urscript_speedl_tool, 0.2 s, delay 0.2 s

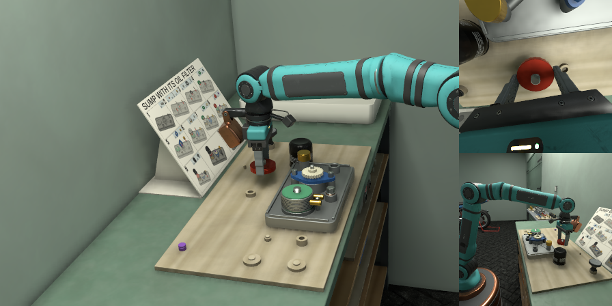R 21 718 1509, 0 100 0, -23 0 -97, 69. Camera 788, -4 41 91, 100 10 0

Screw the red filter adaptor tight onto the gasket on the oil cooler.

speedl(in_tool([0.010, 0.152, -0.046, 0.02, 0.00, -1.90]), a=5)
rq_move(118)
